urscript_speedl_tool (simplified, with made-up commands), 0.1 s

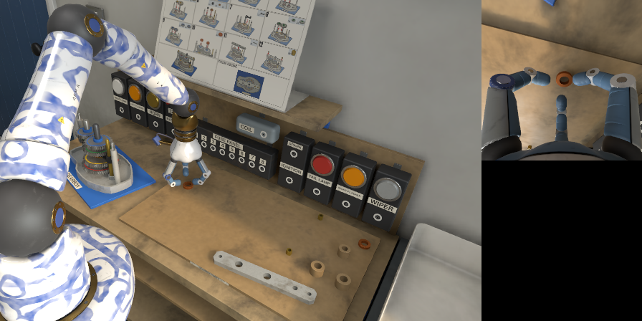R -116 654 874, 0 100 1, 76 0 65, 39, tips 0 -28 132, 24 14 132, -24 13 132. Base. Camera 685, 4 55 84, 100 -7 0

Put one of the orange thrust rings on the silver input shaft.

speedl(in_tool([-0.003, 0.007, 0.056, 0.00, 0.00, 0.00]), a=5)
rq_move(185)
set_thumb([0.000, 0.000, 0.000])
set_index([0.000, 0.000, 0.000])
set_middle([0.000, 0.000, 0.000])
set_base([0.000, 0.000, 0.00])
